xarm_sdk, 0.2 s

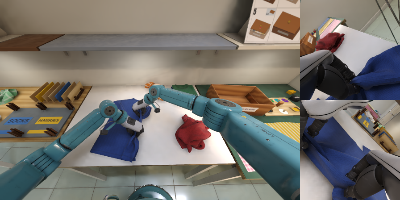R 538 57 808, 0 -1 -100, 5 100 0, 1, tips 4 32 125, 21 46 124, 1 50 126. L 407 69 813, 0 0 -100, 11 99 0, 2, tips 15 -34 125, 22 -50 125, 4 -52 126. Base. Head -1 46. Camera 160 -2 1341, 69 -1 -72, -2 -100 0
right.set_servo_cartesian([537.9, 57.0, 808.0, -179.7, 0.2, 176.9])
right.set_gripper_position(6)
right.move_thumb(4.0, 32.2, 124.6)
right.move_index(21.0, 45.7, 124.1)
right.move_middle(1.4, 50.1, 126.3)
left.set_servo_cartesian([407.4, 69.3, 813.0, -179.9, 0.1, 173.4])
left.set_gripper_position(19)
left.move_thumb(14.7, -33.6, 124.9)
left.move_index(21.8, -49.8, 125.4)
left.move_middle(3.7, -51.6, 125.8)
base.move(0.0, 0.0, 0.0)
head.move(-1.0, 45.9)

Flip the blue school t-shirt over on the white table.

right.set_servo_cartesian([528.7, 63.0, 810.7, -180.0, -0.1, 177.5])
right.set_gripper_position(0)
right.move_thumb(18.3, 71.2, 108.6)
right.move_index(18.8, 27.8, 114.8)
right.move_middle(4.8, 38.6, 119.6)
left.set_servo_cartesian([400.9, 70.4, 813.3, -180.0, -0.2, 173.3])
left.set_gripper_position(0)
left.move_thumb(19.1, -68.2, 109.1)
left.move_index(18.3, -29.1, 114.6)
left.move_middle(4.9, -39.8, 119.3)
base.move(-0.1, 0.1, 0.0)
